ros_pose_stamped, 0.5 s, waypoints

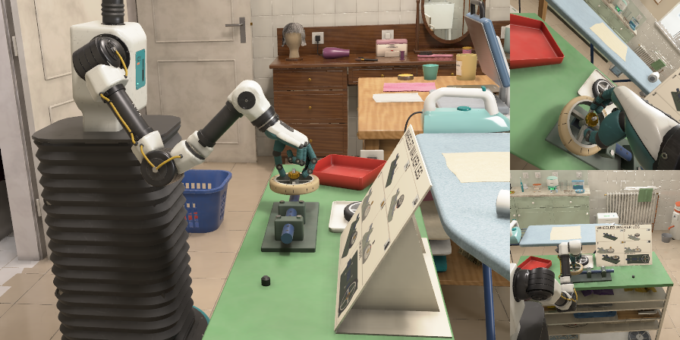R 559 -273 109, 0 1 -100, 100 8 1, 39, tips 15 19 124, 24 73 125, 7 74 125, -10 40 64, -22 40 57. Base. Camera 726 -1841 588, -16 94 -29, 99 15 -4
pose: {position: {x: 0.5587, y: -0.2727, z: 0.1093}, orientation: {x: -0.679, y: -0.734, z: -0.005, w: 0.001}}
gripper: {position: 0.0394}
thumb: {thumb_x: 0.0151, thumb_y: 0.0193, thumb_z: 0.1242}
index: {index_x: 0.0237, index_y: 0.0734, index_z: 0.1249}
middle: {middle_x: 0.0065, middle_y: 0.0741, middle_z: 0.1248}
ring: {ring_x: -0.0101, ring_y: 0.0398, ring_z: 0.0636}
little: {little_x: -0.0217, little_y: 0.0398, little_z: 0.0573}
base: {forward: 0.0000, left: 0.0000, turn_left: 0.000}

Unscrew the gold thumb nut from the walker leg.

pose: {position: {x: 0.5581, y: -0.2718, z: 0.1090}, orientation: {x: -0.960, y: -0.279, z: -0.002, w: 0.002}}
gripper: {position: 0.0306}
thumb: {thumb_x: 0.0150, thumb_y: 0.0243, thumb_z: 0.1242}
index: {index_x: 0.0237, index_y: 0.0694, index_z: 0.1249}
middle: {middle_x: 0.0065, middle_y: 0.0701, middle_z: 0.1248}
ring: {ring_x: -0.0099, ring_y: 0.0406, ring_z: 0.0661}
little: {little_x: -0.0207, little_y: 0.0393, little_z: 0.0598}
base: {forward: 0.0000, left: -0.0001, turn_left: 0.000}
